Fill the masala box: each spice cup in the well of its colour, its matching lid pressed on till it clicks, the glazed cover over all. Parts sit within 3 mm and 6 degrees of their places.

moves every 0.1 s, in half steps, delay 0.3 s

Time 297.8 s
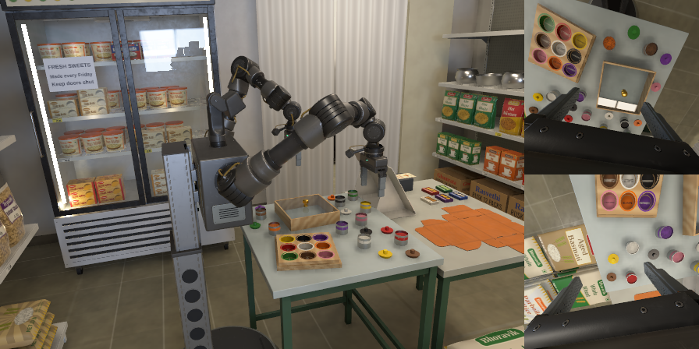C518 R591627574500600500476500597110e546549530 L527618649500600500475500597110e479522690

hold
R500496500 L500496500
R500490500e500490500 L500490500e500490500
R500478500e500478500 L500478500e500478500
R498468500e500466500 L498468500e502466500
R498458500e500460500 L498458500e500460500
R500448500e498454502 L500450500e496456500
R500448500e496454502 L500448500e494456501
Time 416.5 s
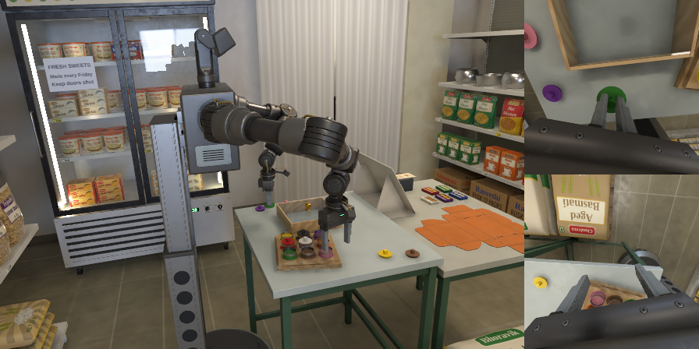C518 R548654522500600500413500450080e527554471 L500671658500600500487500401015e526580708

R500500498 B500500435
B500500430
R498500498 L500498498 B500500426
B500500422
B500500419
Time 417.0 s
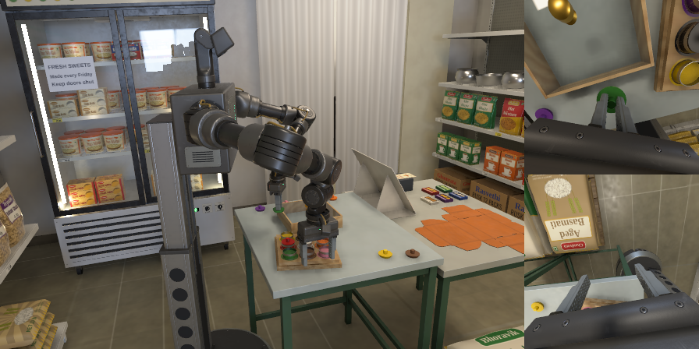C518 R528654498500600500404500471080e494554453 L511671642500600500466500406015e548581684

L500500500 B500500419
B500500418
B500500417
B500500420
B500500422
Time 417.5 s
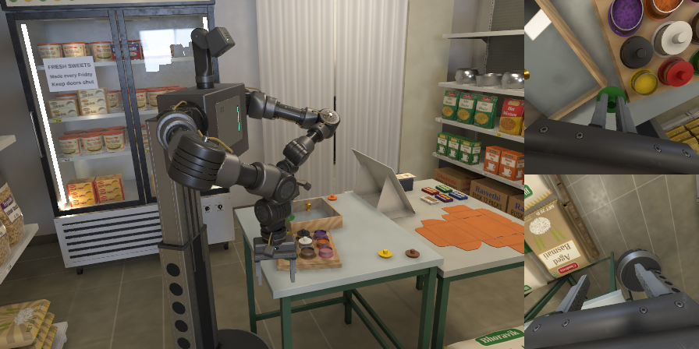C518 R493654476500600500400500500080e446554442 L520671618500600500440500420015e568580646

B500500426
B500500430
B500500435
L500500502 B500500441
B500500447
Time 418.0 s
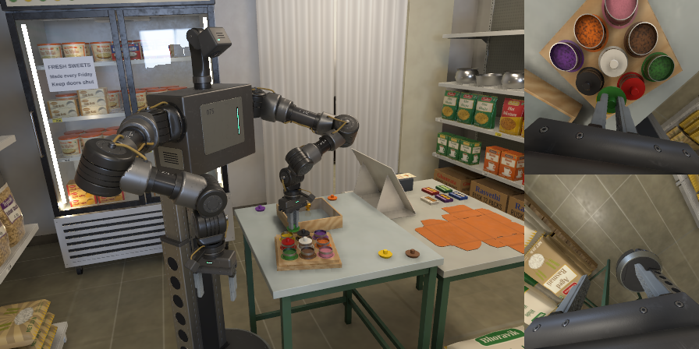C518 R454654464500600500404500529080e401554446 L521671592500600500419500441015e575580607

B500500455
R502500502 L500500502 B500500463
B500500471
B500500479
R502498500 L502500502 B500500488
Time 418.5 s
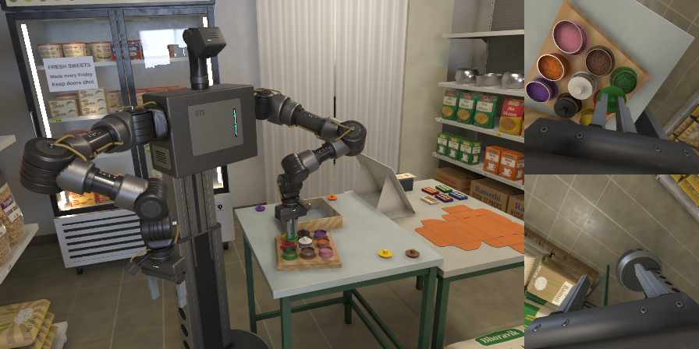C518 R426654464500600500412500548080e372554455 L517671576500600500409500459015e573580580

R504498500
hold
hold
hold
hold
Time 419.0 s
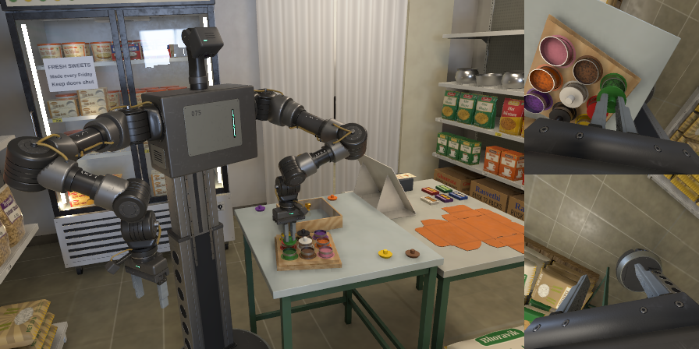C518 R419654464500600500415500553080e366554458 L516671571500600500407500464015e573581575

L495506492
L495512484
L494516482
L497514488
L497510494
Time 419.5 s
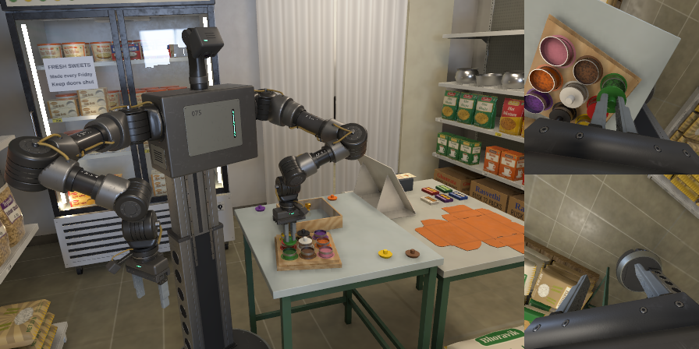C518 R419653464500600500415500552080e367554458 L515672571500600500407500464015e572581574

hold
L500500500
hold
hold
L503502508
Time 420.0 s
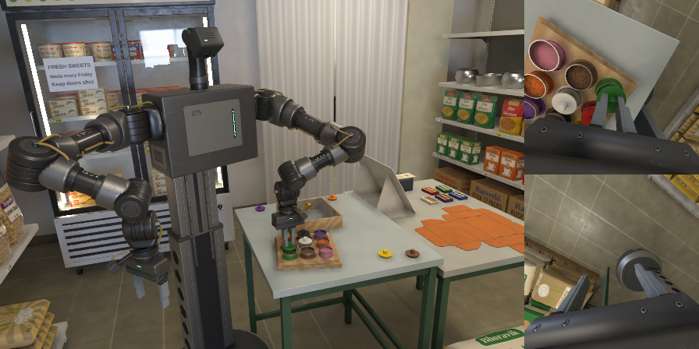C518 R419653464500600500415500552080e367554458 L515674568500600500407500464015e571583574

L503508514
L503516512
L500522504
L500524500
L500526500
L500530500
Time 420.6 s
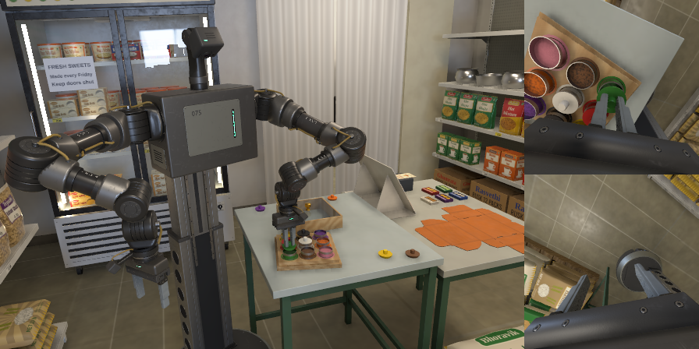C518 R419653464500600500415500552080e367554458 L515677570500600500407500464015e572585577

L500530500
L500528502
L500526502
L500514502
L500500504
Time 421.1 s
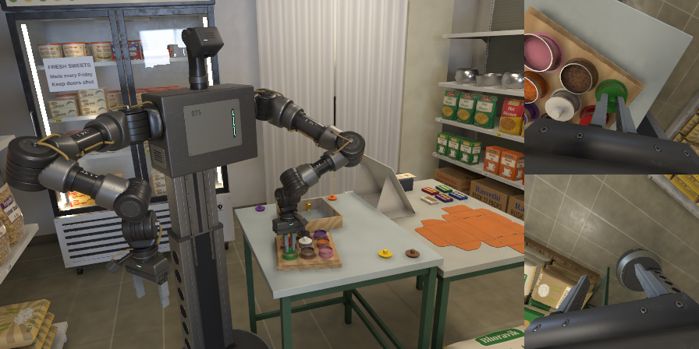C518 R419653464500600500415500552080e367554458 L515681570500600500407500464015e571588578

L500496504
hold
L498496502
hold
hold
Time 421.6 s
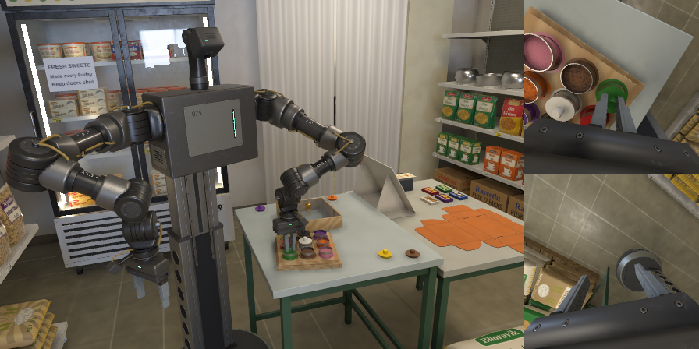C518 R419654464500600500415500552080e367554458 L515681570500600500407500464015e572588578

hold
L500502500
L500504500500500500513
hold
hold
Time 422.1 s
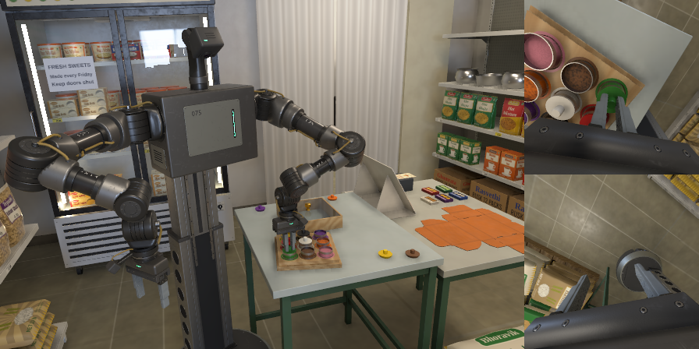C518 R419654464500600500415500552080e367554458 L515681570500600500407500464015e571588578

hold
L502498498
L502482500
L508466501
L532462501
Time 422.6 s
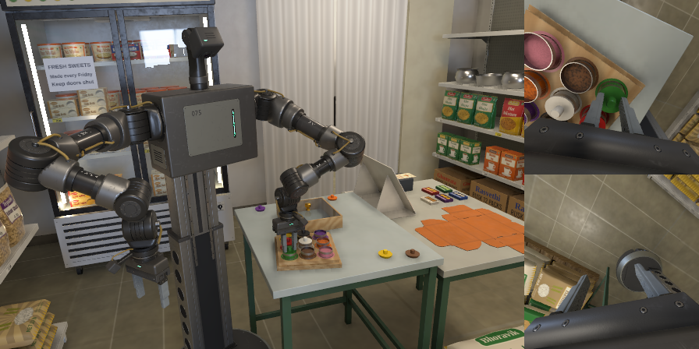C518 R419653464500600500415500552080e367554458 L515681570500600500407500464028e571588578

L562470502500500500504
L589480504e559450577
L605488505
L611492504
L611494504
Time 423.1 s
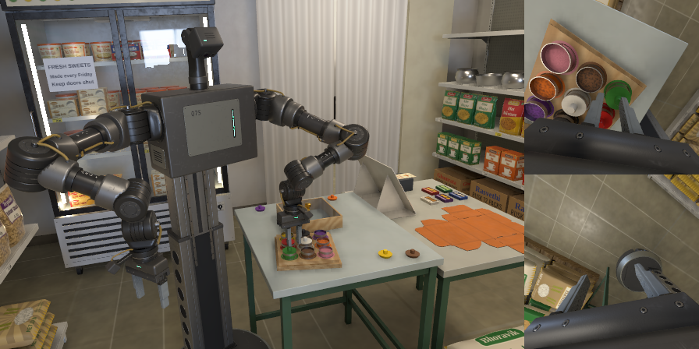C518 R419654464500600500415500552080e367554458 L524674570500600500407500464032e580579587

L609496504
L607498505
L609500504
L611502504
L613502504e508478539
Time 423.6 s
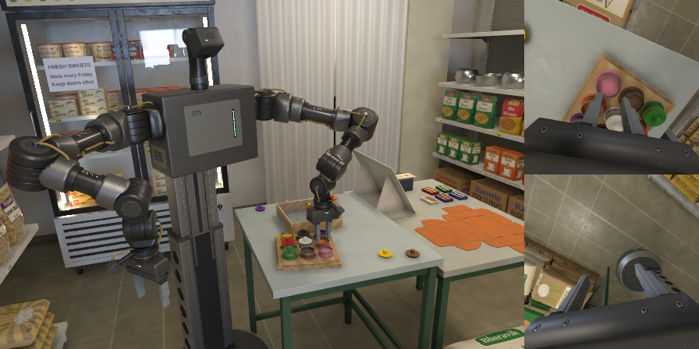C518 R419653464500600500415500552080e367554458 L552672571500600500407500464032e590570610

L611504504
L609506504
L609510504
L611510504
L609512504
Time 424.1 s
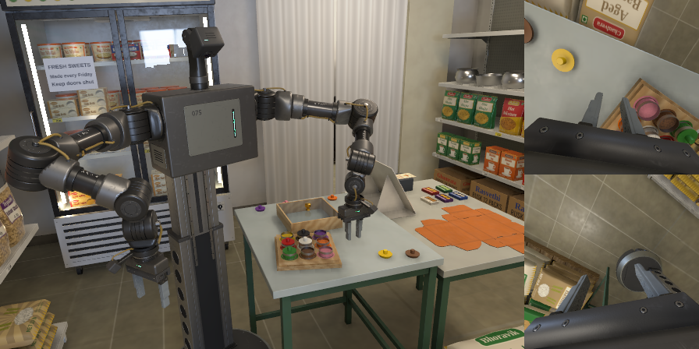C518 R419653464500600500415500552080e367554458 L580673572500600500407500464032e592566620

L609514504
L609516504
L605518503
L601520503
L587524502
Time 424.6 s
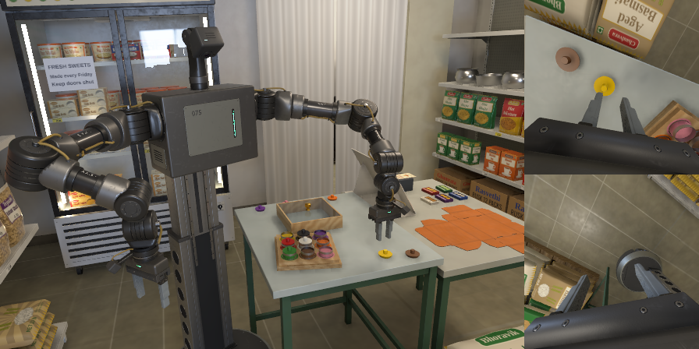C518 R419653464500600500415500552080e367554458 L609676573499600500407499464032e591568617

L566528502
L536528501
L514526499
L504516500
hold
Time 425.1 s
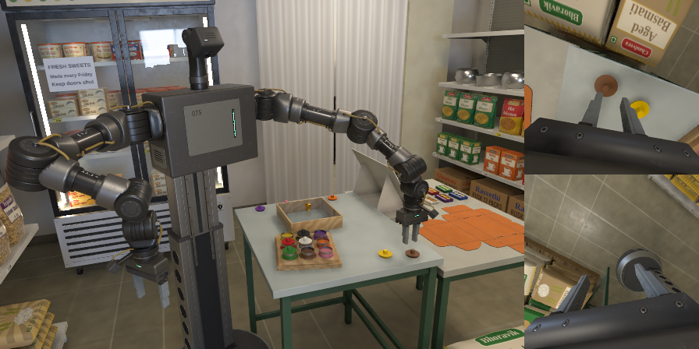C518 R419653464500600500415500552080e367554458 L631682574499600500407499464032e586578602

hold
L498502500
hold
L500512500
L502530500
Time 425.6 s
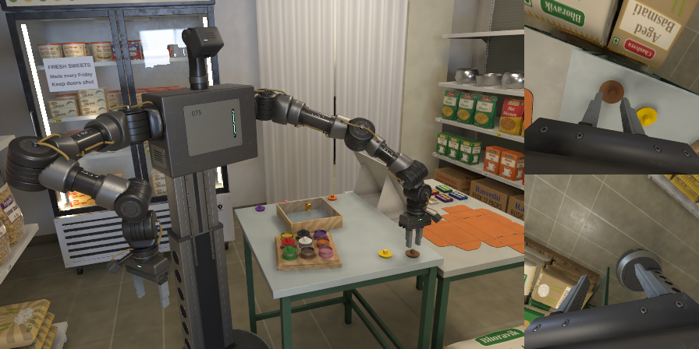C518 R419653464500600500415500552080e367554458 L632685574500600500407500464032e585581600

L500540500
L500534502
L500522502
hold
L500502500
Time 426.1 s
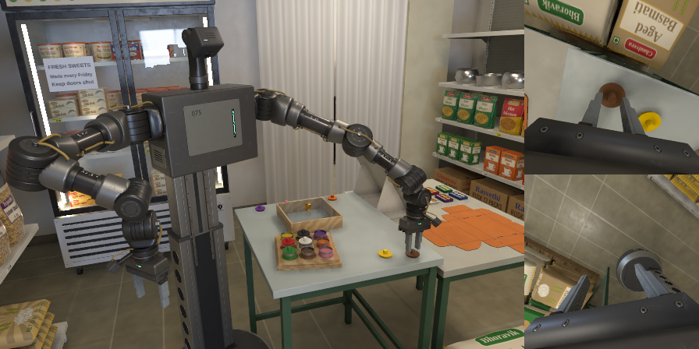C518 R419653464500600500415500552080e367554458 L632690574500600500407500464032e580589595

hold
L500500500500500500468
hold
hold
hold
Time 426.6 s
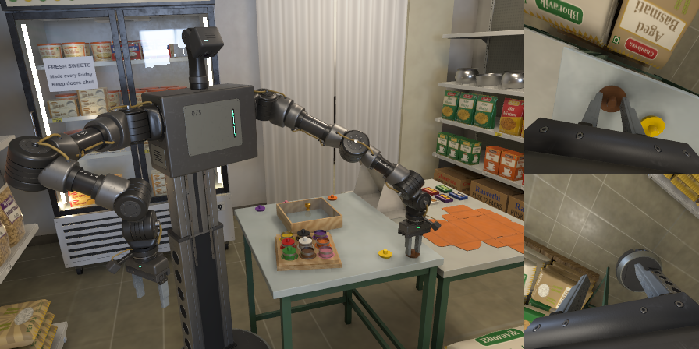C518 R419653464500600500415500552080e367554458 L632692574500600500407500464032e579590594

hold
hold
L494494501
L484476499
L464464499
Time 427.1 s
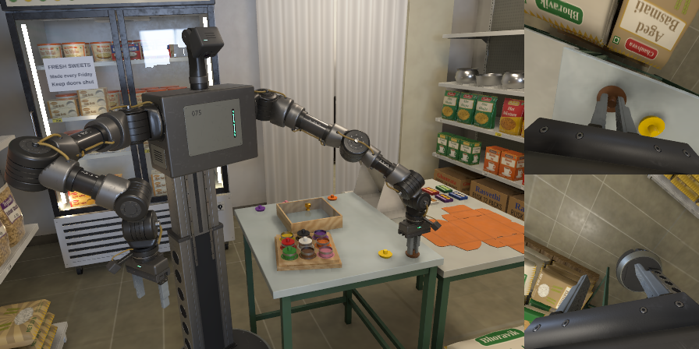C518 R419653464500600500415500552080e367554458 L632692574500600500407500464015e579590595

L438458500
L415458497
L401462495
L391468496
L389470496
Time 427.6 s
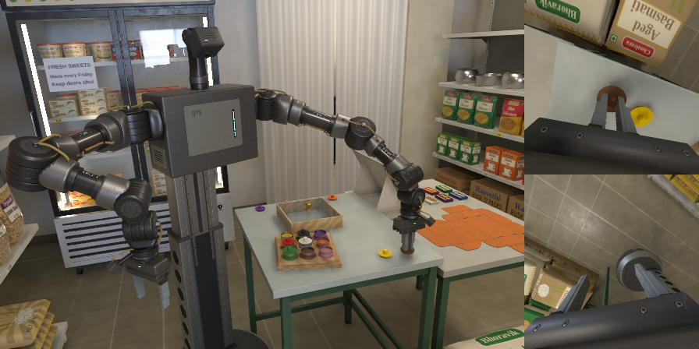C518 R419653464500600500415500552080e367554458 L622685574501600500407501464015e589576611

L389472496
L389474496
L387476496
L387478496
L387482496
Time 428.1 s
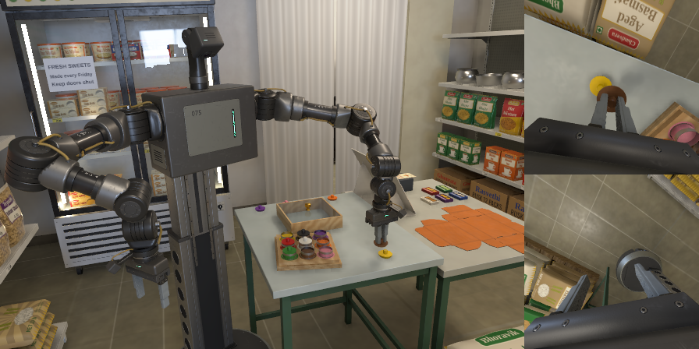C518 R419654464500600500415500552080e367554458 L595677573501600500407501464015e591570622

L387484496
L387486496
L387488496e491510441
L387490496e487510427
L389492496
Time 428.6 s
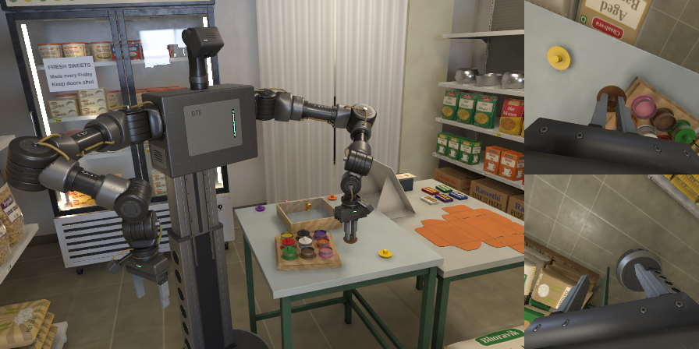C518 R419654464500600500415500552080e367554458 L566672572501600499407500464015e590572618

L393498495
L413508498
L440518497
L468524499
L488524501
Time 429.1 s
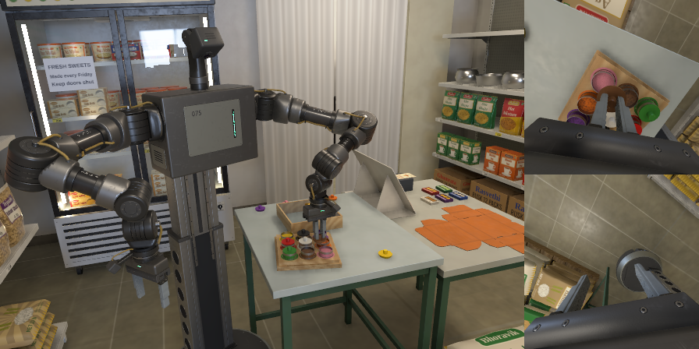C518 R419654464500600500415500552080e367554458 L538670571500600500407500464015e585578598

hold
hold
hold
hold
hold
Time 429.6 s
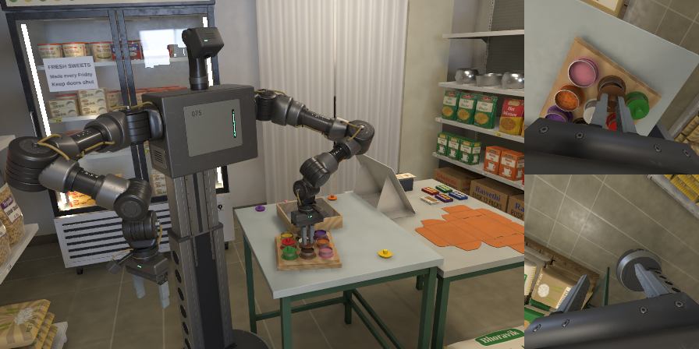C518 R419653464500600500415500552080e367554458 L532675571500600500407500464015e583582595

L500500500
L500500500
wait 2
L498514500
L498526500
L500530502
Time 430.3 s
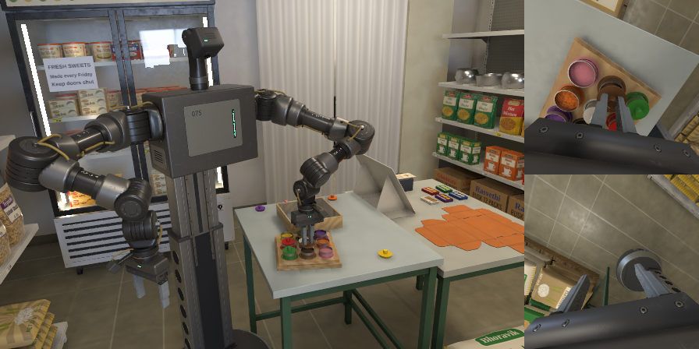C518 R419653464500600500415500552080e367554458 L532674570500600500407500464015e583582595

L502528502
L502530500
L500530500
L500528498
hold
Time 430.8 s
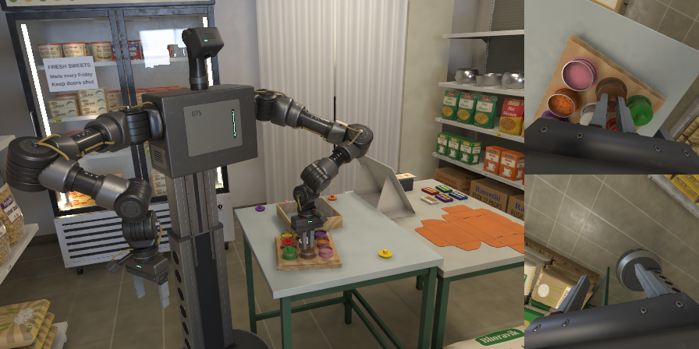C518 R419653464500600500415500552080e367554458 L532681571500600500407500464015e581587597

L500514498
L500502500
L500498500
L498496500
hold
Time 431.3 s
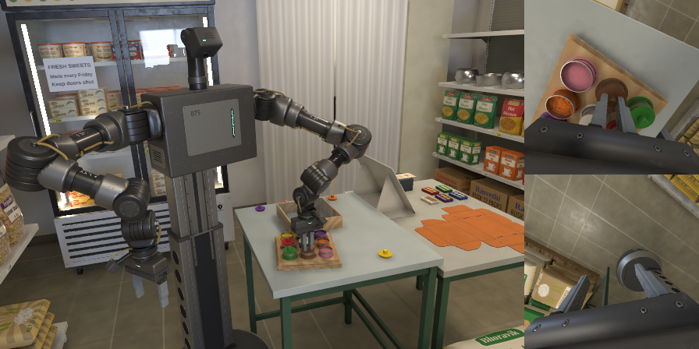C518 R419654464500600500415500552080e367554458 L532681571500600500407500464015e581587597

hold
hold
hold
L502502500
L502506500500500500513
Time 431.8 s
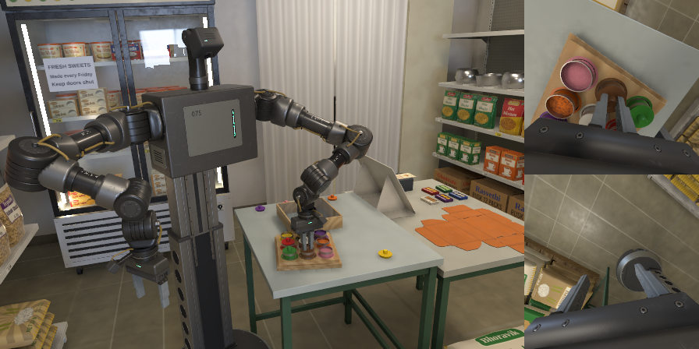C518 R419653464500600500415500552080e367554458 L532680571500600500407500464015e581587597

hold
hold
hold
L500500500
L502484500
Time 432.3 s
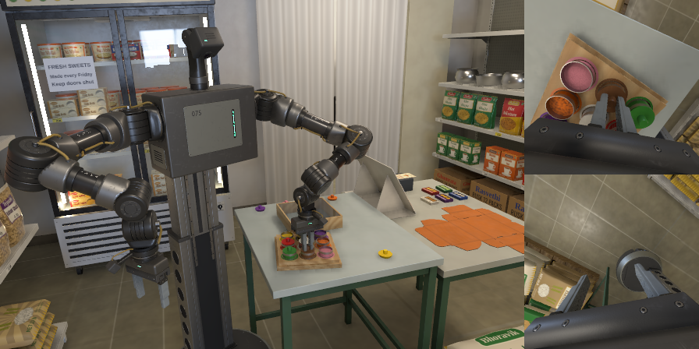C518 R419653464500600500415500552080e367554458 L532681571500600500407500464028e581587597

L510464501e510466495
L536458503
L567468504500500500504
L593480506
L607488509
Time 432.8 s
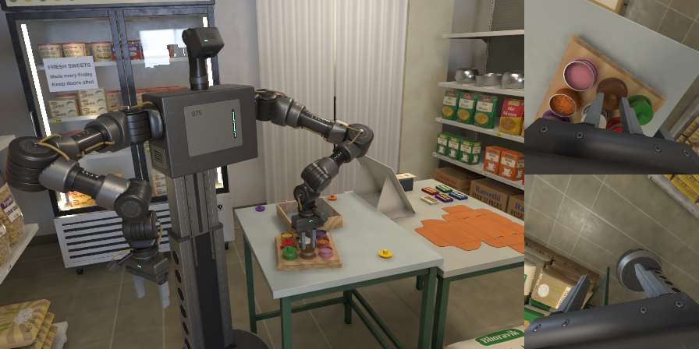C518 R419653464500600500415500552080e367554458 L533676571500600500407500464028e584581598

L613496510
L615500508
L613504508
L613508508
L615512508
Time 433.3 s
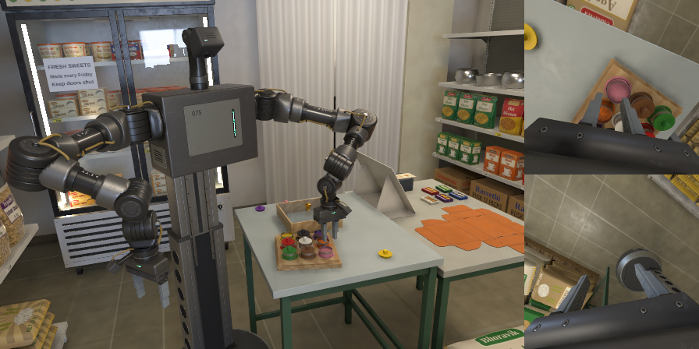C518 R419653464500600500415500552080e367554458 L559673572500600500407500464032e590573617

L613516508e503488512
L611522508
L609524506
L591528508
L569532506
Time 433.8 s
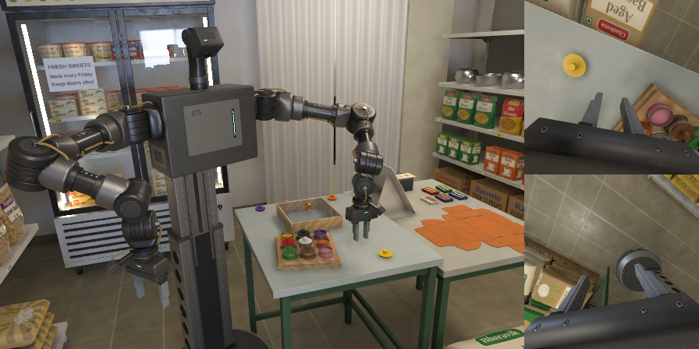C518 R419653464500600500415500552080e367554458 L588676574500600500407500464032e591570623

L538532503
L516528503
L504516500
hold
hold
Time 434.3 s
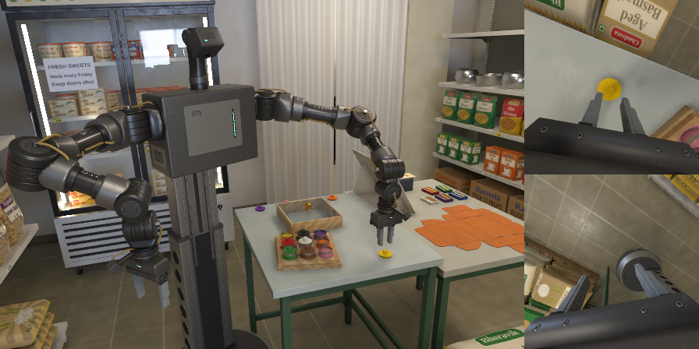C518 R419653464500600500415500552080e367554458 L606683575499600500407499464032e590574619

hold
L500522500
L502540502
L500540502
L500526500
